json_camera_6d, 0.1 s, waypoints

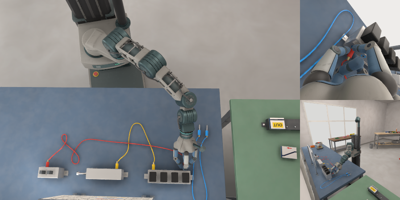R 168 315 1206, 1 93 36, -100 -1 5, 6, tips 0 -11 159, 22 0 157, 0 14 161, 24 0 99. Base. Camera 1292, -5 -30 -95
{"arm": {"position": [0.168, 0.315, 1.206], "rotation": [-0.049, 0.357, -0.933, -0.999, -0.011, 0.049], "gripper": 0.006, "thumb": [0.000, -0.011, 0.159], "index": [0.022, 0.000, 0.157], "middle": [0.000, 0.014, 0.161], "ring": [0.024, 0.000, 0.099]}, "base": [0.000, 0.000, 0.000]}

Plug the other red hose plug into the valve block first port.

{"arm": {"position": [0.167, 0.314, 1.205], "rotation": [-0.053, 0.353, -0.934, -0.999, -0.011, 0.052], "gripper": 0.000, "thumb": [0.000, 0.004, 0.151], "index": [0.032, 0.000, 0.162], "middle": [0.000, 0.002, 0.156], "ring": [0.024, 0.000, 0.099]}, "base": [0.000, 0.000, 0.000]}
